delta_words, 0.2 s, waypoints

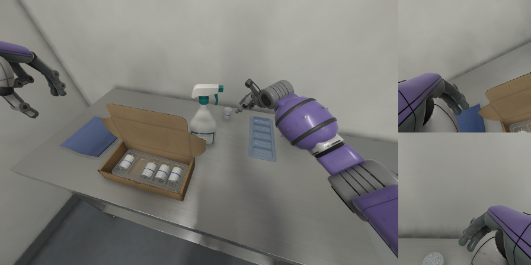R 186 402 532, -45 85 27, 52 0 86, 44, tips 15 17 125, 24 76 125, 6 76 125, -10 40 66. L -320 177 259, 0 100 0, 0 0 -100, 59, tips 15 -9 124, 23 -83 125, 6 -84 125, -10 -40 66. Base. Head 0 47. Camera 497, 0 73 68, 100 0 0

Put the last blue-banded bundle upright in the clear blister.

R left 1 down 1 away 1 tipaway 0 open 4t500497500i500503500m500503501r500500500 L right 0t500499500i500500500m500500500r500500500
